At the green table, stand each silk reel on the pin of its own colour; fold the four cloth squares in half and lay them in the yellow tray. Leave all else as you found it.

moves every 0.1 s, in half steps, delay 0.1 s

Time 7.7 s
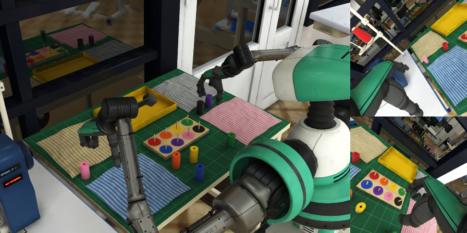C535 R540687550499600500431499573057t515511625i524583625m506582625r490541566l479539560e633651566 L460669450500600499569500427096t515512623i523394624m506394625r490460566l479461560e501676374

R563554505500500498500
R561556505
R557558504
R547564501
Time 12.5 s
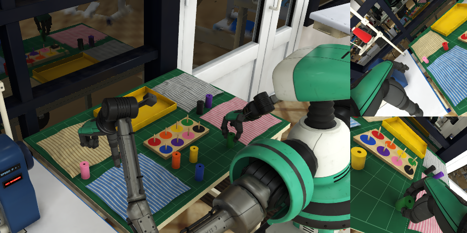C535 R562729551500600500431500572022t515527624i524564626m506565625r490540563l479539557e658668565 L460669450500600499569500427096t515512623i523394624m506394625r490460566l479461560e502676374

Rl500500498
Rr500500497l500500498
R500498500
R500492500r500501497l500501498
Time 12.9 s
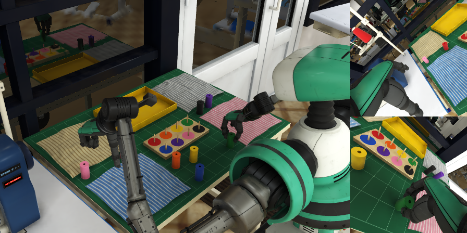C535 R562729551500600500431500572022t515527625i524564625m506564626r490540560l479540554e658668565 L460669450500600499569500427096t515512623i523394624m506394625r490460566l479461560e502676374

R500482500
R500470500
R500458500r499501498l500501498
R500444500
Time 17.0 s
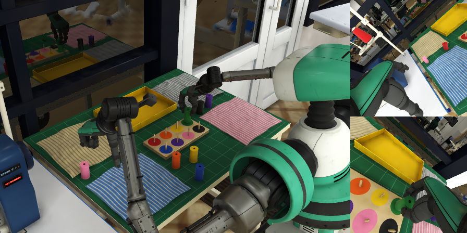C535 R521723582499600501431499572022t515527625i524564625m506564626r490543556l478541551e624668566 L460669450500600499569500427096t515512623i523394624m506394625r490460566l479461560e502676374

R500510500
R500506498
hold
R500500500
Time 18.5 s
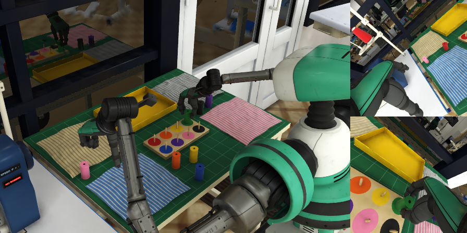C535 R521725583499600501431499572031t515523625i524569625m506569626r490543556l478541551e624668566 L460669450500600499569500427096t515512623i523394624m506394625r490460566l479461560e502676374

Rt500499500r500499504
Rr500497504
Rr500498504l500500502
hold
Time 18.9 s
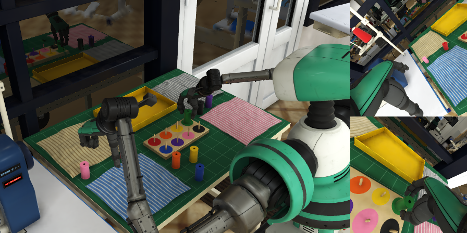C535 R521725583499600501431499572038t515520625i524573625m506573626r490540562l479539556e624668566 L460669450500600499569500427096t515512623i523394624m506394625r490460566l479461560e502676374

Rl500500502
Rr500501501
Rt500498500i500502500m500502500r500501501l500500502
R500492500t500493500i500508500m500508500r500501501
R500482500i500507500
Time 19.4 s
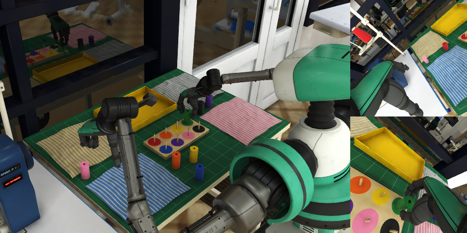C535 R521725583499600501431499572040t515519625i524574625m506574626r490540565l478539559e624668566 L460669450500600499569500427096t515512623i523394624m506394625r490460566l479461560e502676374

R500468500
R502458500
R505452503500504500500
R508454511500508500500
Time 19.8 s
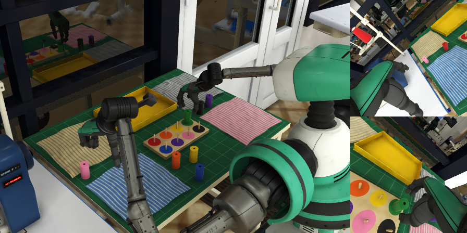C535 R522718583499600501431499573052t515513625i524580625m506581626r490540566l478539559e625666566 L460669450500600499569500427096t515512623i523394624m506394625r490460566l479461560e502676374

R514466524500514500500
R519484536500522498500
R525496543500528498500
R527500545500528500500
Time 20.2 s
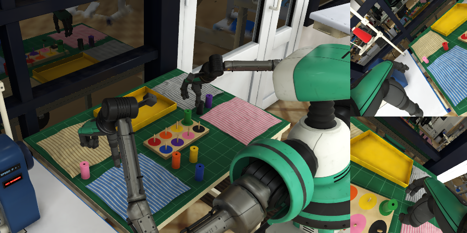C535 R525712590500600501444500583052t515513625i524580625m506581626r490540566l478539559e625663566 L460669450500600499569500427096t515512623i523394624m506394625r490460566l479461560e502676374

R527500545500528500500
R527498545500528500500
R525498543500528500500
R525500543500526498500
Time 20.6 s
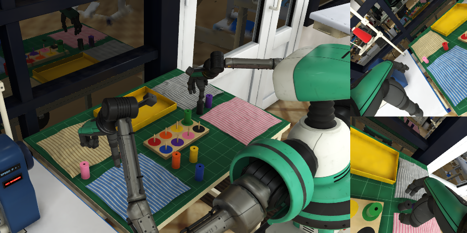C535 R530712598500600500460500591052t515513625i524580625m506581626r490540566l478539559e626663566 L460669450500600499569500427096t515512623i523394624m506394625r490460566l479461560e502676374

R524506537500524498500
R519512532500520500500
R513524520502512500500
R507530509502506500500e498504500
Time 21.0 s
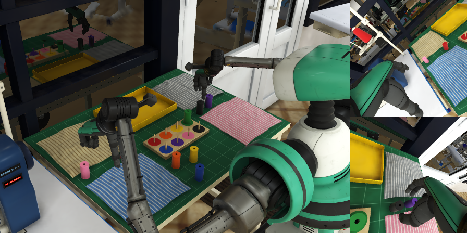C535 R535714606500600500475500597052t515513625i524580625m506581626r490540566l478539559e626664566 L460669450500600499569500427096t515512623i523394624m506394625r490460566l479461560e502676374

R502528502
R500520500
hold
hold
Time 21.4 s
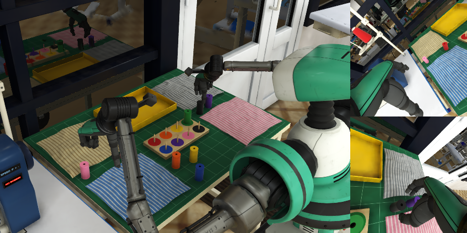C535 R535719606500600500477500597052t515513625i524580625m506581626r490540566l478539559e626665566 L460669450500600499569500427096t515512623i523394624m506394625r490460566l479461560e502676374

hold
R500506500
R500512500
R500520498
R502524498
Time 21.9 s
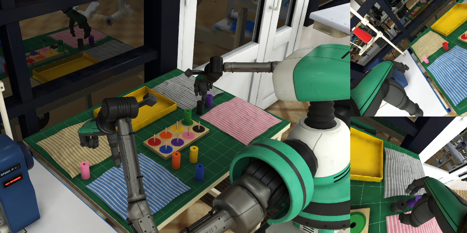C535 R535721606500600500477500597052t515513625i524580625m506581626r490540566l478539559e625665566 L460669450499600499569500427096t515512623i523394624m506394625r490460566l479461560e502676374

R502528500
R502526500498500500500
R500522498
R500514498
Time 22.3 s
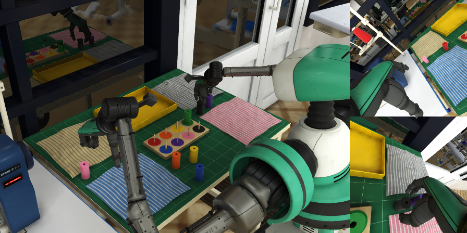C535 R536726606500600500477500597052t515513625i524580625m506581626r490540566l478539559e625668566 L460669450500600499569500427096t515512623i523394624m506394625r490460566l479461560e502676374

R500506500
hold
hold
hold
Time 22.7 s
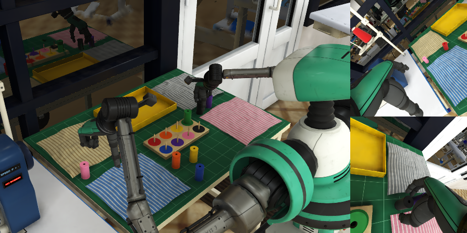C535 R535728606500600499477501597052t515513625i524580625m506581626r490540566l478539559e625668566 L460669450499600499569500427096t515512623i523394624m506394625r490460566l479461560e502676374

Rt500507500i500495500m500494500
hold
Rt500506500i500495500m500494500
Rt500505500i500495500m500494500
Rt500504500i500495500m500494500
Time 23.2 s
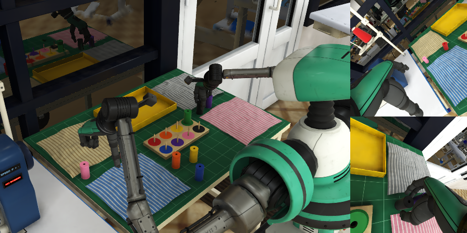C535 R535728606500600499477501597039t515520625i524575625m506574626r490540566l478539559e625668566 L460669450500600499569500427096t515512623i523394624m506394625r490460566l479461560e502676374

Rt500505500i500495500m500494500
Rt500505500i500495500m500494500
Rt500505500i500495500m500494500
Rt500506500i500495500m500494500
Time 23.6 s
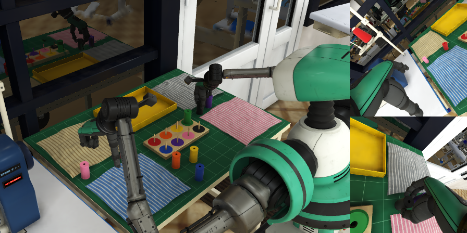C535 R535728606500600499477501597025t515526625i524567625m506566626r490540566l478539559e625668566 L460669450500600499569500427096t515512623i523394624m506394625r490460566l479461560e502676374

Rt500501499i500495500m500498499
Rt500503499i500499500m500498499
Rt501508498i499498499m500496498r500500499l501500499
Rt501513497i499497499m500494498r500500497l501500497
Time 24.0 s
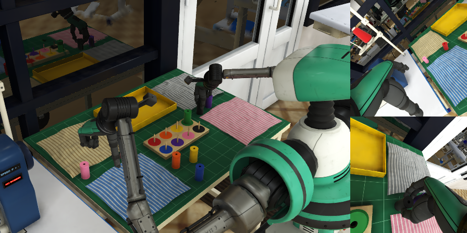C535 R535728606500600499477501597023t515527625i524565626m506564626r490540566l478539559e625668566 L460669450500600499569500427096t515512623i523394624m506394625r490460566l479461560e502676374

Rt501514497i499495499m500493498
Rr500500497l501500497
Rt501512497i499494498r500500497l501501498
Rl501501498
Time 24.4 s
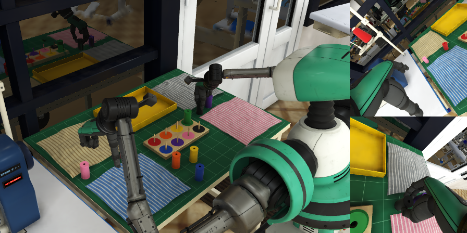C535 R535728606500600499477501597022t515528624i524566626m507564626r490540562l479539556e625668566 L460669450499600499569500427096t515512623i523394624m506394625r490460566l479461560e502676374

Rr500500497l500500498
hold
R500496500t500512497r500501497l500500498
R500488500
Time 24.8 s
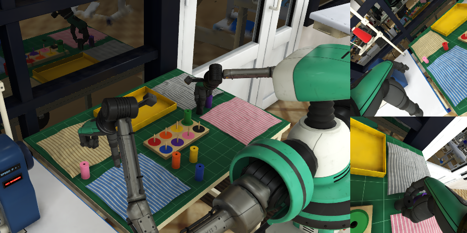C535 R535728606500600499477501597022t515528624i524565625m507564626r490540559l479540553e625668566 L460669450500600499569500427096t515512623i523394624m506394625r490460566l479461560e502676374

R500476500
R500464500r499501498l500501499
R500450500
R502440500
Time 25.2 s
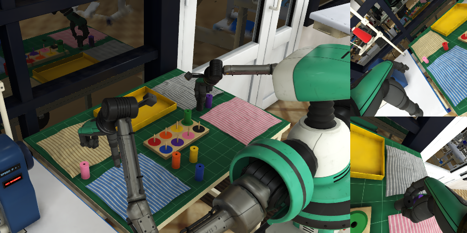C535 R535722606500600499477501597022t515528624i524565625m507564626r490541557l479540552e625667566 L460669450500600499569500427096t515512623i523394624m506394625r490460566l479461560e502676374

R499436494m499493497r500502499l500501499
R500440486500502500500
R498456470502506500500
R497476450502510498500
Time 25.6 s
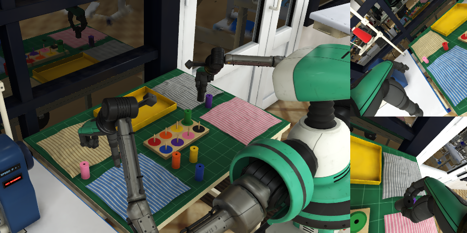C535 R535710604500600500478500598021t515528624i524565625m506564626r490543556l478542551e626662566 L460669450500600499569500427096t515512623i523394624m506394625r490460566l479461560e502676374

R493490436500512498500
R494498430500512500500
R493500426502512500500
R493500426502512500500
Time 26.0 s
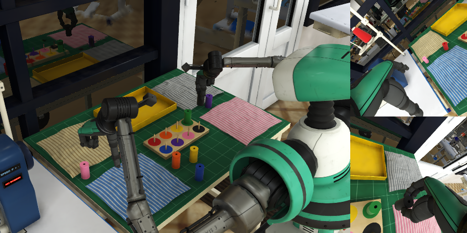C535 R534708590500600501486499599021t515528624i524565625m506564626r490543556l478542551e624660566 L460669450500600499569500427096t515512623i523394624m506394625r490460566l479461560e502676374

R493500428500512500500
R494504432500512498500
R496510446500510498500
R497518466
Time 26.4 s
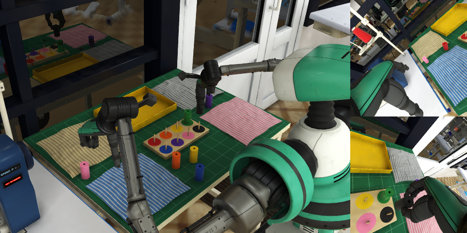C535 R533709574500600502496498600021t515528624i524565625m506564626r490543556l478542551e618660564 L460669450500600499569500427096t515512623i523394624m506394625r490460566l479461560e502676374

R499520482500502500500
R501518492500502500500
R500512498
hold
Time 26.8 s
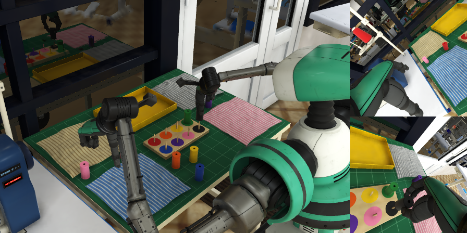C535 R533713572501600502497498600021t515528624i524565625m506564626r490543556l478542551e617662564 L460669450499600499569500427096t515512623i523394624m506394625r490460566l479461560e502676374

R500500500t499512497
hold
hold
R502502500498500500500
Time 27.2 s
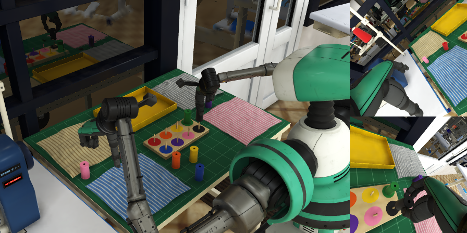C535 R532713572501600502497498600021t514528624i524565625m506564626r490543556l478542551e617662564 L460669450500600499569500427096t515512623i523394624m506394625r490460566l479461560e502676374

R504506499496500503500
R504510499
R502510500
R500510500
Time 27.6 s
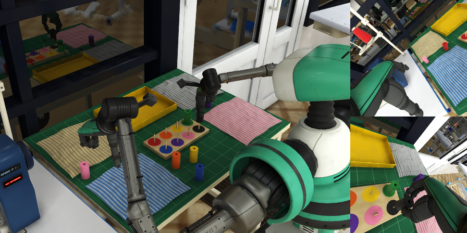C535 R533715572499600500497500600021t514528624i524565625m506564626r490543556l478542551e618663564 L460669450500600499569500427096t515512623i523394624m506394625r490460566l479461560e502676374

R500510500
R500512500
R500514498
R500518498
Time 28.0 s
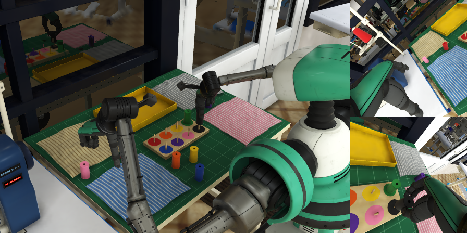C535 R533717572500600500497500600021t514528624i524565625m506564626r490543556l478542551e618664564 L460669450500600499569500427096t515512623i523394624m506394625r490460566l479461560e502676374

R500520500
R500518500
R502518500
R502516500
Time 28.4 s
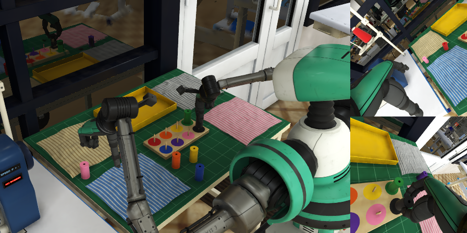C535 R533722571500600500497500600021t514528624i524565625m506564626r490543556l478542551e617666564 L460669450500600499569500427096t515512623i523394624m506394625r490460566l479461560e502676374

R500512500
R500508500
R500506500
hold
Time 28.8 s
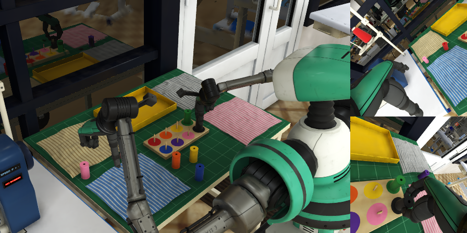C535 R533724572500600500497500600021t514528624i524565625m506564626r490543556l478542551e617667564 L460669450500600499569500427096t515512623i523394624m506394625r490460566l479461560e502676374

hold
hold
R500500500t500506499i500497500m500497499
Rt501500500i500499500m500499500
Rt500499500i500501500m500501500
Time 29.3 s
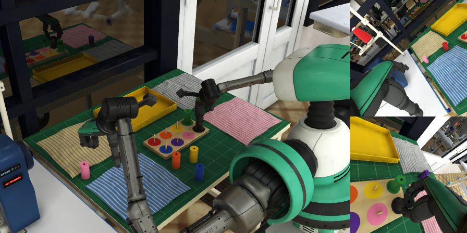C535 R533724572499600500497500600022t514527625i524565626m506564626r490543556l478542551e617667564 L460669450500600499569500427096t515512623i523394624m506394625r490460566l479461560e502676374

Rt500499500i500502500m500502500
Rt500499500i500503500m500503500
Rt500498500i500503500m500503500
Rt500494500i500506500m500507500r500498504l500499503
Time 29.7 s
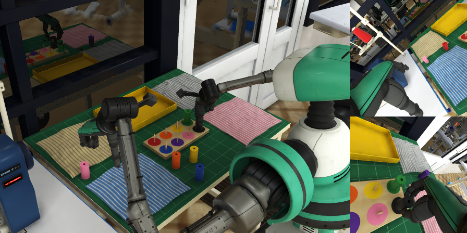C535 R533724572499600500497500600027t514526625i524568626m506567626r490543556l478542551e617667564 L460669450500600499569500427096t515512623i523394624m506394625r490460566l479461560e502676374

Ri500504500
Rr500498507l501498506
Rr500500504
Rt501500500r500500504l500500503
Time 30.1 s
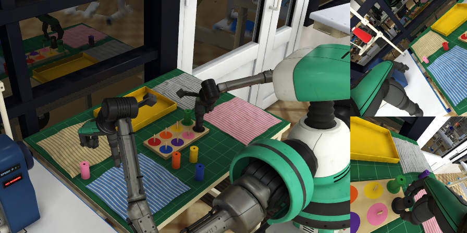C535 R533724572499600500497500600037t514520625i524573626m506573626r490541562l478540556e617667564 L460669450500600499569500427096t515512623i523394624m506394625r490460566l479461560e502676374

Rl500500502
Rm501500499r500500502l500500502
hold
Rr500499501
Rr500499501
hold
R502496500t500495500i500505500m500505500
R502488500t500493500i500508500m500507500
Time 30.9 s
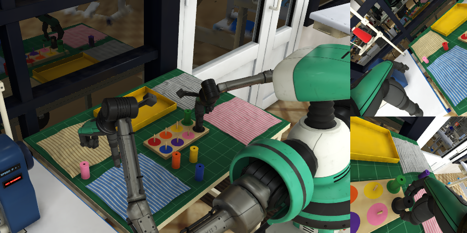C535 R533724572500600500497500600038t515520625i524573626m507573625r490540566l478539559e617667564 L460669450500600499569500427096t515512623i523394624m506394625r490460566l479461560e502676374

R500476500
R500464500
R501454504500498500500
R504452512500494500500
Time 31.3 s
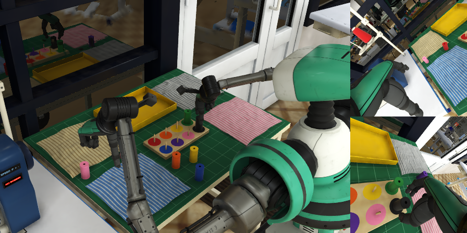C535 R533719572499600500497500600051t515514625i524580626m507580625r490540566l478539559e618664564 L460669450500600499569500427096t515512623i523394624m506394625r490460566l479461560e502676374

R508462525500488500500
R513480545498480500500
R517494558498474500500
R518498564500474500500
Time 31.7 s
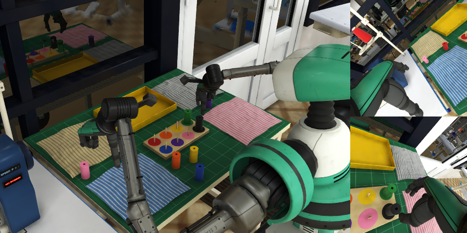C535 R534712577500600500488500599051t515514625i524580626m507580625r490540566l478539559e622662565 L460669450500600499569500427096t515512623i523394624m506394625r490460566l479461560e502676374

R518500564500474502500
R517500562500472502500
R517500562500472500500
R517500562500472500500
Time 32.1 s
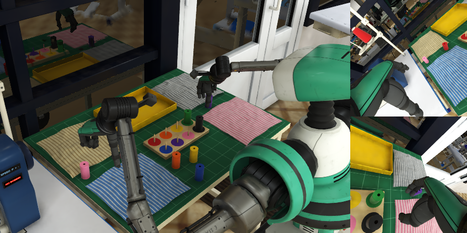C535 R538712592499600499466501594051t515514625i524580626m507580625r490540566l478539559e634662567 L460669450500600499569500427096t515512623i523394624m506394625r490460566l479461560e502676374

R518500564500472502500
R518500564500472502500
R519500562500474500500
R517500562502474500500
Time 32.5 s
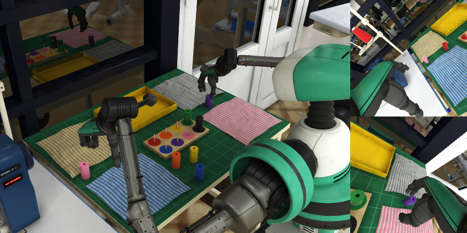C535 R542712606500600499447501585051t515514625i524580626m507580625r490540566l478539559e639663567 L460669450500600499569500427096t515512623i523394624m506394625r490460566l479461560e502676374

R517504560502474502500
R514510553500476502500
R511518537500484500500
R505528518500490500500
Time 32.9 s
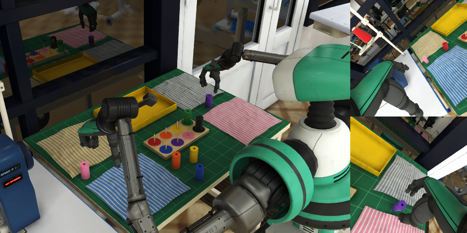C535 R545714618499600499433500574051t515514625i524580626m507580625r490540566l478539559e640665567 L460669450499600499569500427096t515512623i523394624m506394625r490460566l479461560e502676374

R501530506
R500524502
R502514500
hold
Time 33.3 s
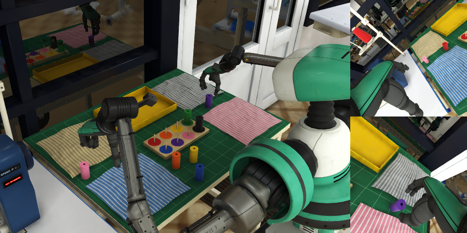C535 R546719620500600499431500572051t515514625i524580626m507580625r490540566l478539559e640667567 L460669450500600499569500427096t515512623i523394624m506394625r490460566l479461560e502676374

hold
hold
R500504500
R500512500
R500520500
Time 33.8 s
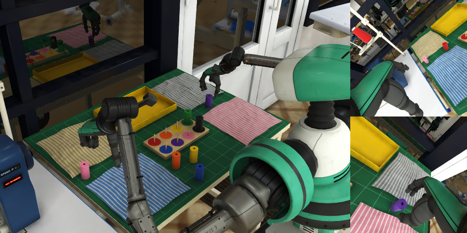C535 R546720620499600499431500572051t515514625i524580626m507580625r490540566l478539559e640667567 L460669450499600499569500427096t515512623i523394624m506394625r490460566l479461560e502676374

R500524500
R500528500
R500526500
R500522500
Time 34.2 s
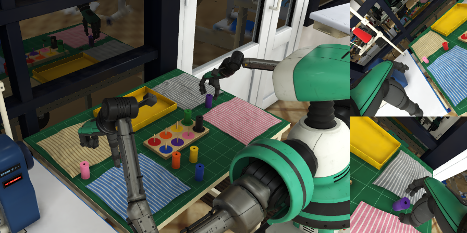C535 R546725620499600499431500572051t515514625i524580626m507580625r490540566l478539559e640669567 L460669450499600499569500427096t515512623i523394624m506394625r490460566l479461560e502676374

R500514500502502500500
R500506500
R500502498500500500500
R500500500
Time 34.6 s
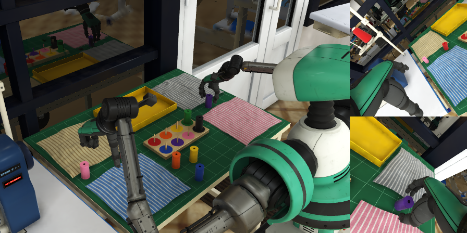C535 R546729620500600500431500573051t515514625i524580626m507580625r490540566l478539559e639670567 L460669450500600499569500427096t515512623i523394624m506394625r490460566l479461560e502676374

hold
Rt500505500i500497500m500497500
Rt500508500i500495500m500495500
Ri500495500
